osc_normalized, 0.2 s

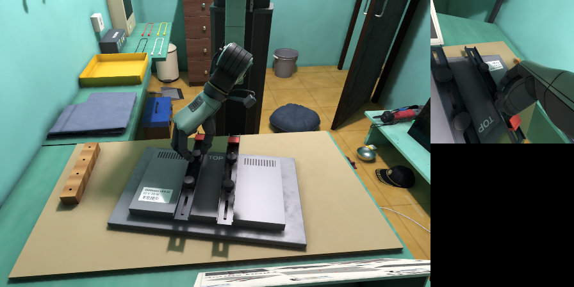R 576 -29 106, -1 0 -100, 60 -80 0, 22, tips 18 35 148, 31 76 149, 8 76 149, -14 52 68. Base. Camera 1128 142 595, -76 -16 -62, -20 98 -1

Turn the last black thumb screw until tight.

[-0.004, 0.004, -0.002, 0.010, 0.007, 0.461, 0.54, 0.003, -0.018, 0.005, 0.000, 0.019, -0.001, 0.000, 0.018, 0.003, 0.000, 0.000, 0.000, 0.000, 0.000, 0.000]
